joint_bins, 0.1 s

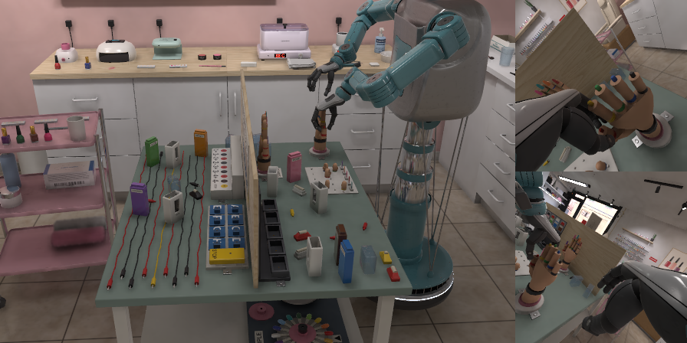R joints 49 75 -90 129 -24 -25 101, 385 -196 207, 28 36 -89, 84 36 41, 58, tips 15 10 124, 21 83 125, 4 83 125. L joints 62 25 -97 113 18 -86 95, 402 51 143, 0 0 -100, -100 0 0, 24, tips 15 -27 124, 22 -66 125, 4 -66 125. Torso joints 417. Base. Camera 765 1960 921, -5 -89 -45, -100 5 0

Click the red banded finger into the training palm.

128 128 128 128 128 128 128 155 128 128 128 128 128 128 128 128 128 128 128 129 128 129 127 128 64 128 128 128 128 128 128 128 128 128 128 128 128 128
